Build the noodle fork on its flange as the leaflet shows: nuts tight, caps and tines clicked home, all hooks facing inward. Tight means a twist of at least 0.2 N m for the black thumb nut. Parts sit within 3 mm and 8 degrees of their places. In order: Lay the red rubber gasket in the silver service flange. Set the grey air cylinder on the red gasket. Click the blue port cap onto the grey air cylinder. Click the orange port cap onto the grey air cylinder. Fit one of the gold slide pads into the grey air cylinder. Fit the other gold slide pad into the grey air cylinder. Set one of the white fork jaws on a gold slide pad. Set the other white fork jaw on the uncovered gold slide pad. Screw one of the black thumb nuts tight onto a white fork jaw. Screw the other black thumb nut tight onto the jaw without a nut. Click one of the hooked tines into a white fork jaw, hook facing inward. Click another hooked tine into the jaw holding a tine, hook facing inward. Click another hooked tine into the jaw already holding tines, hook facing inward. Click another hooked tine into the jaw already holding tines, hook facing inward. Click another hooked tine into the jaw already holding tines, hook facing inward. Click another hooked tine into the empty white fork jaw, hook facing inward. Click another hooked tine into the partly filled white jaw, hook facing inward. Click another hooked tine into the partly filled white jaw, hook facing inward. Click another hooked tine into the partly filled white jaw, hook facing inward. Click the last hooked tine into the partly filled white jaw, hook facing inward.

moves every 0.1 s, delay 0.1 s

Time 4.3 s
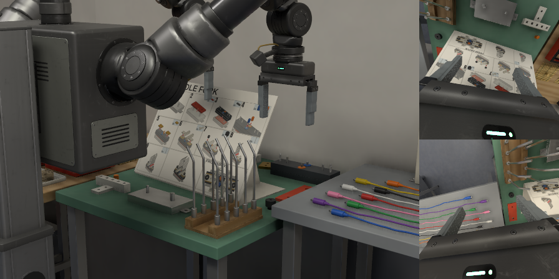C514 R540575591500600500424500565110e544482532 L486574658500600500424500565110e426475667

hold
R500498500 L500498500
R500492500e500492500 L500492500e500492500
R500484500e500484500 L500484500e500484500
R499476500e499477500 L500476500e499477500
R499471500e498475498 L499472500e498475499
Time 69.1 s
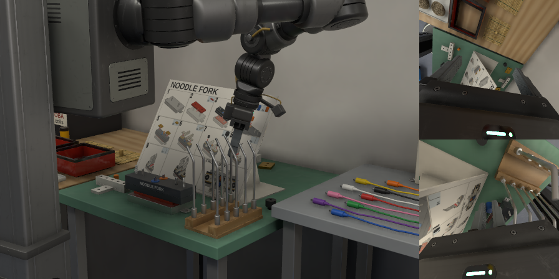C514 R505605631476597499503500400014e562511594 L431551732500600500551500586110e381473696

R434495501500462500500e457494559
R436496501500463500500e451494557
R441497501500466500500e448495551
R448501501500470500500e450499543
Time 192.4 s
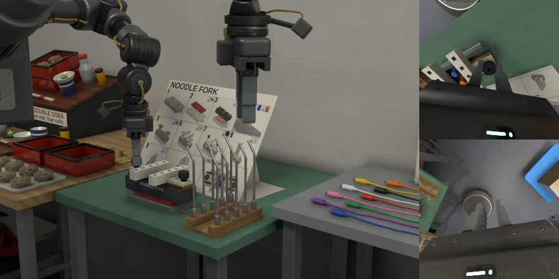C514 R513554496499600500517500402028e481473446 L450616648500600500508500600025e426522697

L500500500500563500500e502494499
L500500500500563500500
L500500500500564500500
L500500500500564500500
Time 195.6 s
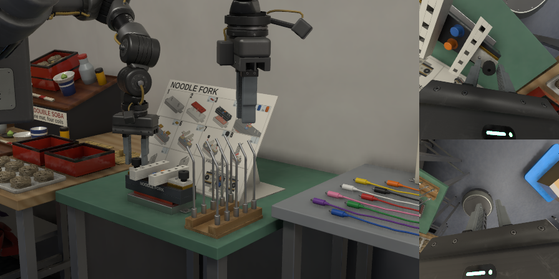C514 R513554496499600500517500401028e481473446 L450616648500600500400500507034e429514695

L500500500500437500500
L499500500500436500500e498504502
L500500500500437499500
L500500500500436500500
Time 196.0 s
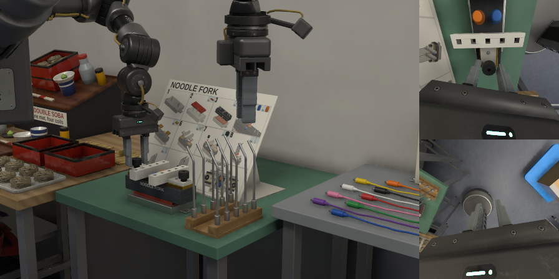C514 R513554496499600500517500401028e481473446 L450616648500600500432500427034e428516696

L500500500500437500500e499503501
L500500500500437500500
L500500500501436500500
L500500500500437500500e499503501
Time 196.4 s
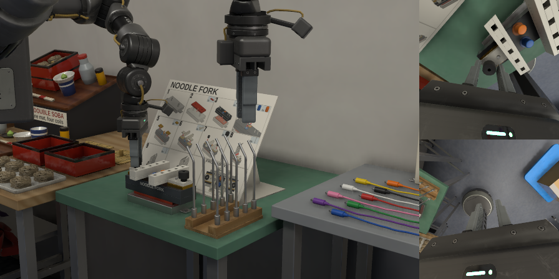C514 R513554496499600500517500401028e481473446 L450616648500600500514500401034e428518696

L500499500500437500500
L500500500500436500500
L500500500500436500500e500504499
L500500500500436500500
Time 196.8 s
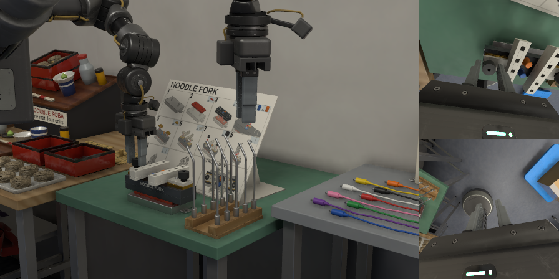C514 R513554496499600500517500402028e481473446 L450616648500600500586500449034e427519696

L500499500500437500500
L499500500500436500500e499504500
L500500500500436500500
L500500500500437500500
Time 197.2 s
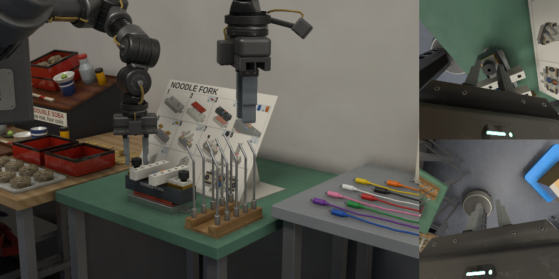C514 R513554496499600500517500402028e481473446 L450616648500600500594500534034e427520697

L500500500500436500500e500502500
L500500500500436500500
L500500500500436500500
L499500500499437500500
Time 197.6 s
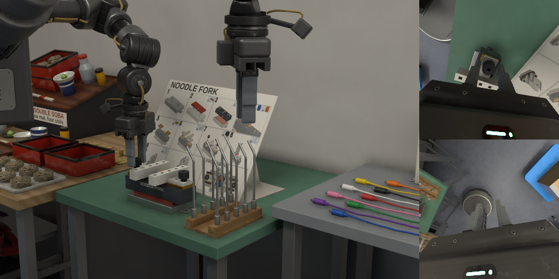C514 R513554496499600500517500402028e481473446 L450616648500600500532500595034e426522697

L500500500500441500480e498503502
L500500500500462500500
L500500500500484500500
hold
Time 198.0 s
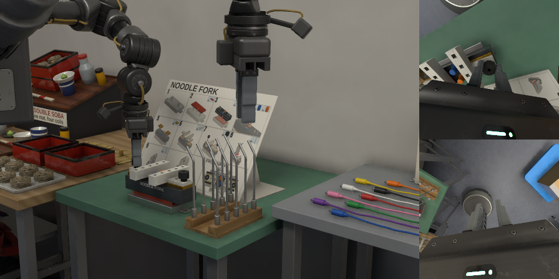C514 R513554496499600500517500402028e481473446 L450616648500600500476500597024e426523697

hold
hold
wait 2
L500500500500525500500
L500500500500550500500e502495499
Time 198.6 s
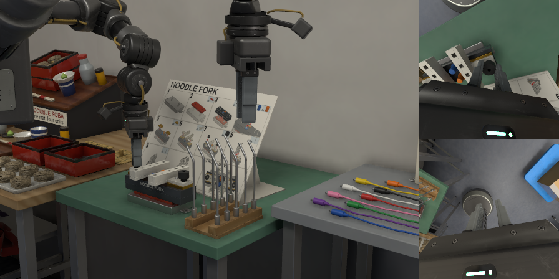C514 R513554496499600500517500401028e481473446 L450616648500600500487500599024e426523697

L500500500500563500500
L500500500500563500500
L500500500500563500500e501496500
L500500500500564500500
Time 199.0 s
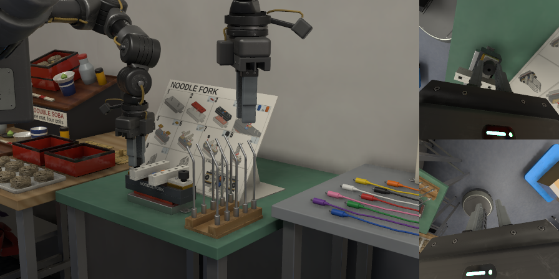C514 R513554496499600500517500401028e481473446 L450616648500600500568500573024e427521697

L500500500500564500500
L500500500500563500500e502495499
L500500500500563500500
L500500500500564500500
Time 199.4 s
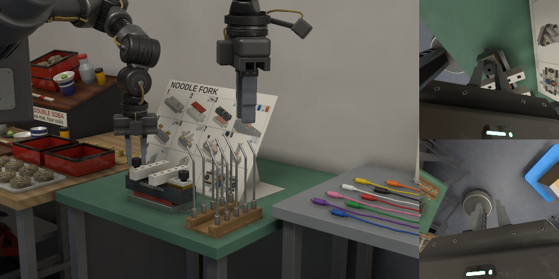C514 R513554496499600500517500402028e481473446 L450616648500600500600500493024e427519697

L500500500500563500500
L500500500500563500500e502494499
L500500500500563500500
L500500500500563500500
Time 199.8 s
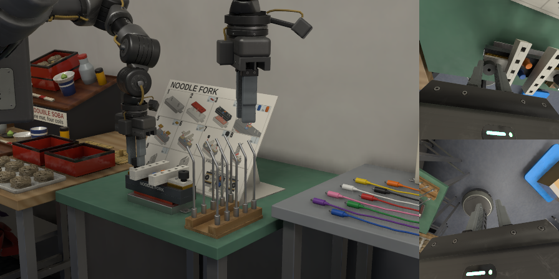C514 R513554496500600500517500402028e481473446 L450616648500600500558500419024e428518696

L500500500500564500500
L500500500500563500500e502495499
L500500500500564500500
L500500500500563500500
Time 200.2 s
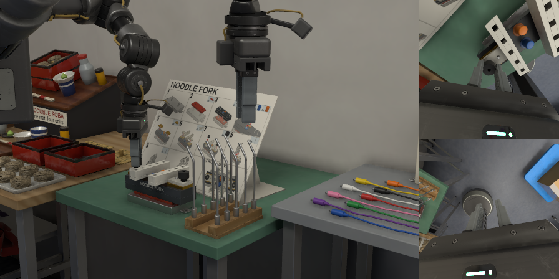C514 R513554496499600500517500402028e481474446 L450616648500600500473500404024e428517696

L500500500500564500500e502495499
L500500500500563500500
L500500500500564500500
L500500500500563500500
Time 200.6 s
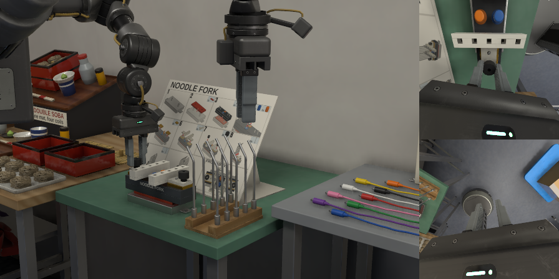C514 R513554496499600500517500401028e481473446 L450617648500600500408500461024e429515695

Re500500501 L500500500500563500500e502495498
L500500500500563500500
L500500500500563500500
L500500500500560500510e503495497
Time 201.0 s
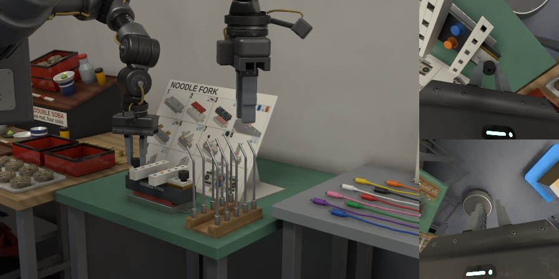C514 R513554496499600500517500401028e481473446 L450617648500600500412500547024e430514695

L500500500500539500500
L500500500500516500500
hold
L499500500500496500500
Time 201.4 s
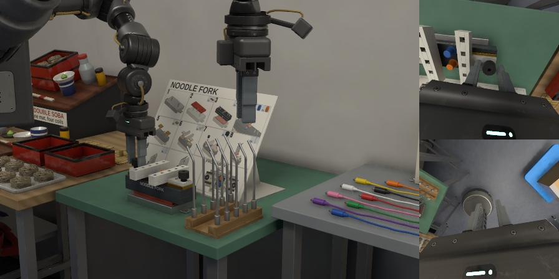C514 R513554496499600500517500402028e481474446 L450617648500600500433500574034e430512694

L499500500500475500500
L500500500500452500500
L500500500500439500500
L500500500500437500500e499504501
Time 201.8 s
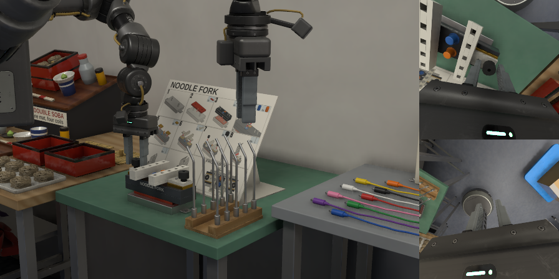C514 R513554496499600500517500402028e481474446 L450617648500600500404500528034e430514695

L500500500500437500500
L500500500500437500500
L499501500500437500500e499503502
L500500500500437500500
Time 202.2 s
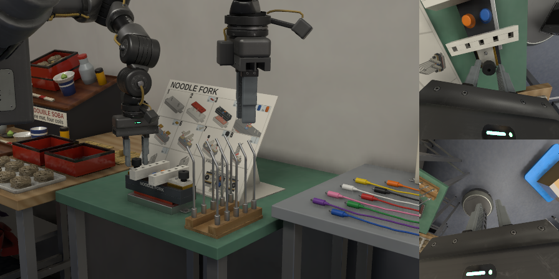C514 R513554496499600500517500401028e481473446 L450617648500600500417500444034e429516696

L500500500500436500500
L500500500500437500500
L500500501501437500500e500503500
L500500501501437500500
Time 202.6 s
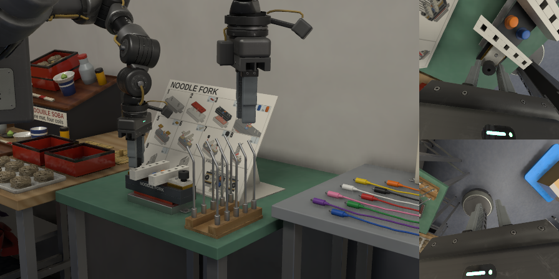C514 R513554496499600500517500401028e481473446 L450617648500600500492500400034e428517696

L500500500500436500500
L500500500500437500500e499502501
L500500500500437500500
L500499500500437500500
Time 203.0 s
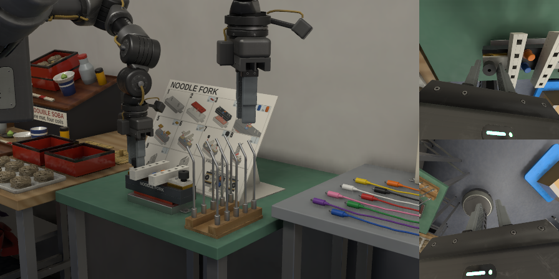C514 R513554496499600500517500401028e481473446 L450617648500600500572500431034e428518696

L499500500500436500500
L500500500500437500500e499502501
L500500500500436500500
L500500499500436500500
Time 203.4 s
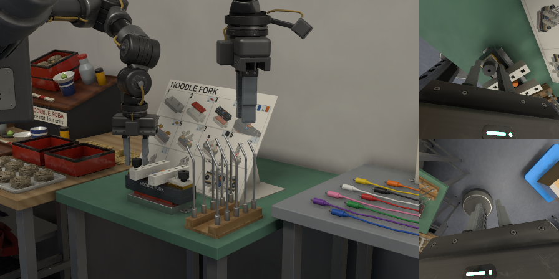C514 R513554496499600500517500402028e481473446 L450617648500600500599500514034e427520697

L500500499500437500500
L500500500500437500500e500501500
L500500501500436500500
L500500500500437500500
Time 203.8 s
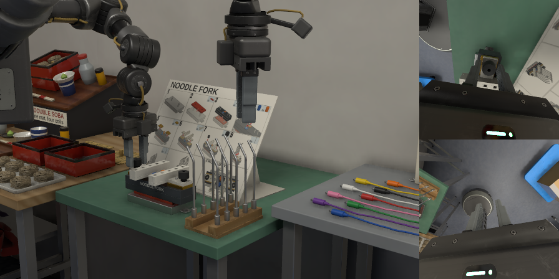C514 R513554496499600500517500402028e481473446 L450617648500600500552500585034e426521697

L499500500500437501500
L500499500500441500480
L499500500500460500500e499501501
hold
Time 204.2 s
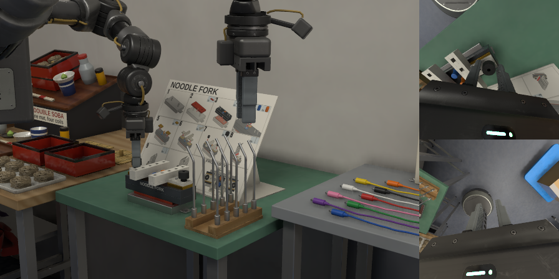C514 R513554496499600500517500401028e481473446 L450617648500600500478500597032e426523697

hold
hold
hold
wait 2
L500500500500523500500
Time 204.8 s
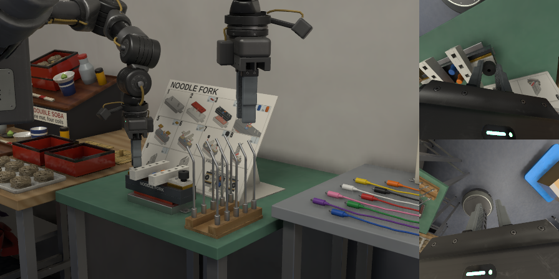C514 R513554496499600500517500401028e481473446 L450617648500600500476500597026e426523697

L500500500500546500500
L500500500500558500500e502495499
L500500500500558500500
L500500500500558500500
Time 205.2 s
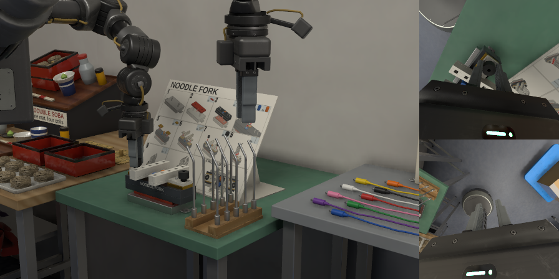C514 R513554496499600500517500402028e481473446 L450617648500600500545500589026e426522697

L500500500500559500500
L500500500500559500500e502495499
L500500500500559500500
L500500500500558500500
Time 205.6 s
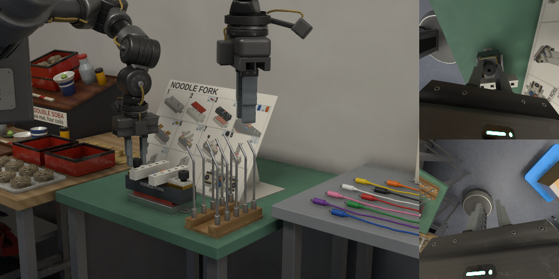C514 R513554496499600500517500402028e481473446 L450617648500600500596500527026e427520697

L500500500500559500500
L500500500500559500500e502495499
L500500500500559500500
L500500500500558500500
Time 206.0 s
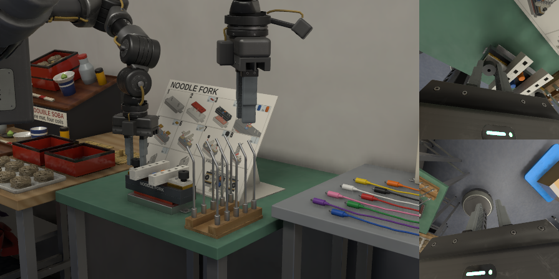C514 R513554496499600500517500402028e481473446 L450617648500600500585500448026e427519696

L500500500500559500500
L499500500500560500500e502494498
L499500500500559500500
L499500500500560500500
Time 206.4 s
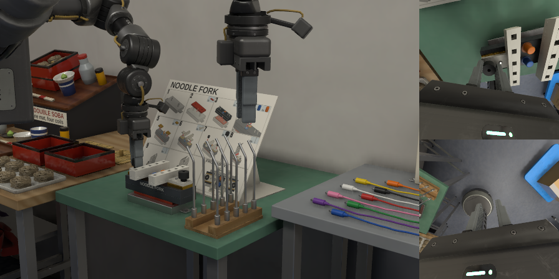C514 R513554496500600500517500401028e481473446 L450617648500600500520500402026e428517696

L500500500500557500500
L500500500500544500500
L500500500500530500500
L500500500500486500500
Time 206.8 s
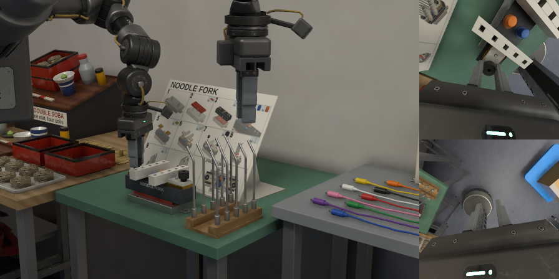C514 R513554496499600500517500401028e481473446 L450617648500600500459500409024e428517696

L500500500500477500500
hold
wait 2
L500500500500499500516
hold
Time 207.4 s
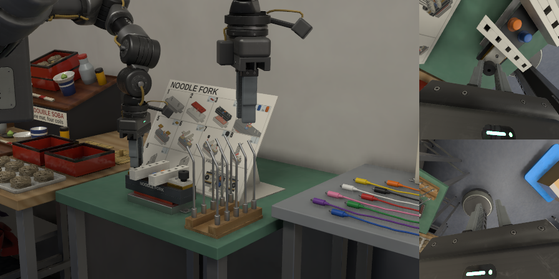C514 R513554496499600500517500401028e481473446 L450617648500600500477500403024e428518696

hold
hold
L499495500
L499486500
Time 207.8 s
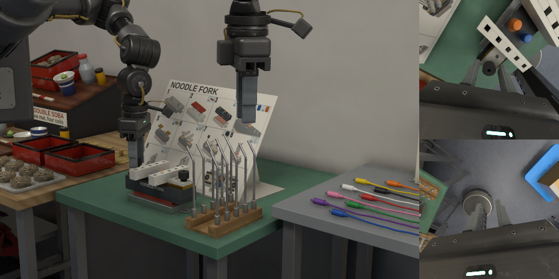C514 R513554496499600500517500401028e481473446 L450617648500600500478500402040e428518696

L502480498
L505481494500502500500e506483495
L509483486500504500480
L515484478500506500500
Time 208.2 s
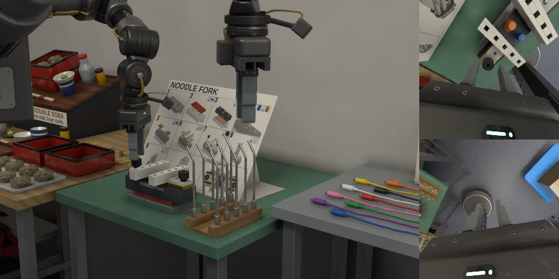C514 R513554496499600500517500401028e481473446 L451610647500600500476500403040e430511694

L522482469500508500500
L528478460500510501500
L532475454500512500500
L534473450500513500500e534476455
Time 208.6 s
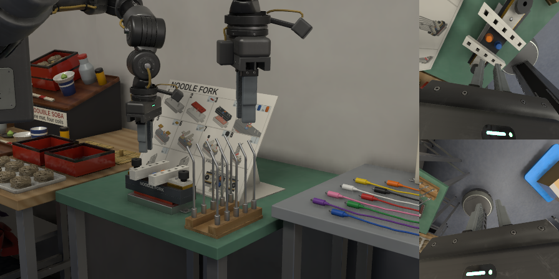C514 R513554496499600500517500401028e481473446 L461602633500600500465500406020e443505682

L532474452500512500500
L530476457500511500500
L527479462500510500500
L525482464500509500500
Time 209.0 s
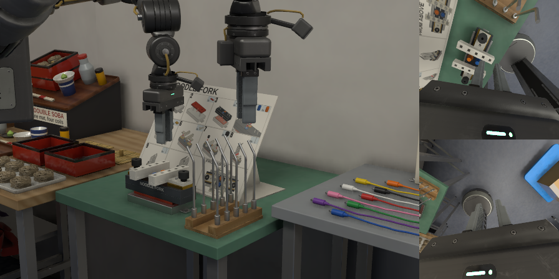C514 R513554496499600500517500401028e481473446 L474592614500600500450500414020e453498664

L524484465500509500500e513479460
L524487465500509500500e511479459
L521493470500508499500e509488465
L516502477499506499500
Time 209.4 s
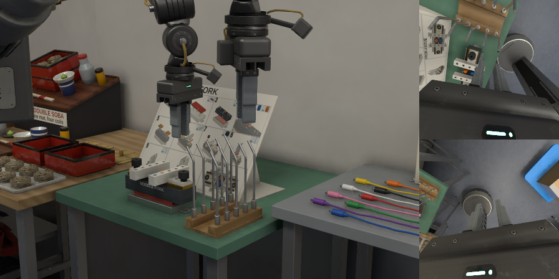C514 R513554496499600500517500402028e481473446 L484586600499600500439500421020e458491648

L509507488
L503505497500501500500
L500501501500501500500
hold
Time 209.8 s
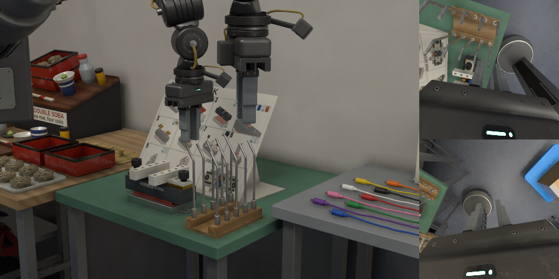C514 R513554496499600500517500402028e481473446 L487587596500600500436500423020e460492644

hold
L499507499
L499514499
L499519500
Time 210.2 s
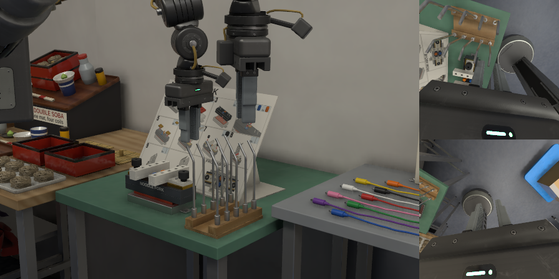C514 R513554496499600500517500401028e481473446 L487589595500600500435500424020e460494644

L500519500
L499516500
L499511500500501499480
hold
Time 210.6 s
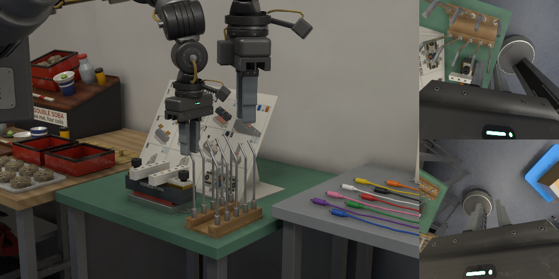C514 R513554496499600500517500401028e481473446 L487596595500600500436500424020e461499644

L500502500
hold
hold
hold
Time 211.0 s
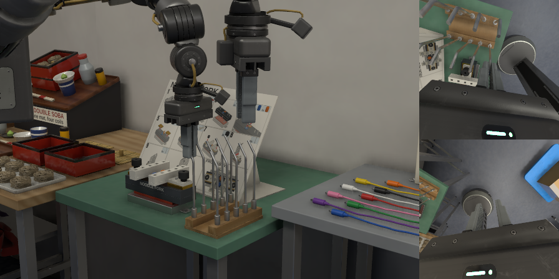C514 R513554496499600500517500402028e481473446 L487597595500600500435500424004e461499644

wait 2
L500491500
L500481500
L500474501500499500500
L499474501500497500500
L499479500500492500500
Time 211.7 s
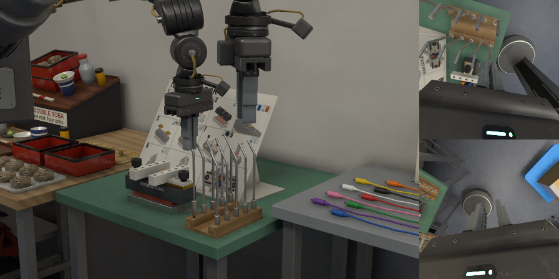C514 R513554496499600500517500402028e481473446 L487589596501600500436500424004e460493645

L499484501500485500500
L497487504500477500500
L493488507500470500500
L489488511500463500500e493487512
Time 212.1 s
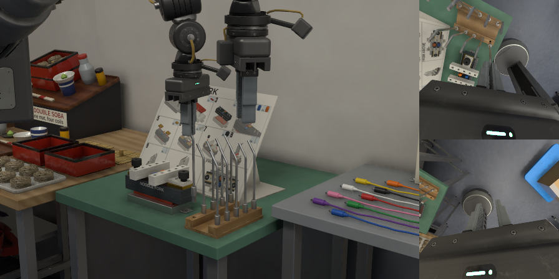C514 R513554496499600500517500401028e481473446 L486583596501600500456500410004e458491647

L485488515500459500500e491485514
L483489518500457500500e490490520
L481490519500456501500e488489522
L481491520499457501500e487486520
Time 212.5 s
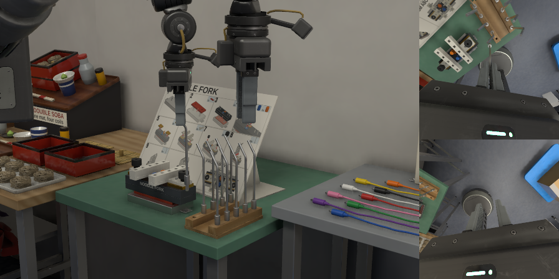C514 R513554496499600500517500401028e481473446 L480578603501600500512500401004e454486655

L481491520500457500500e486488522
L480492520500457500500e487495523
L480492520500456500500e487497523
L480491521500456501500e485492522
